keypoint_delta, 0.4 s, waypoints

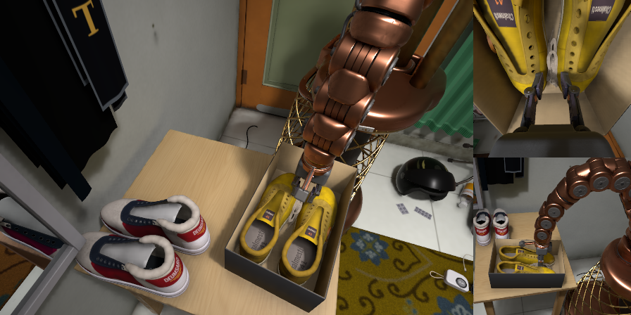R 193 589 374, 0 100 0, -90 0 44, 32. Camera 677, 2 77 64, 100 -3 0

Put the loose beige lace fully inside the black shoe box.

R500462500505499497495499503
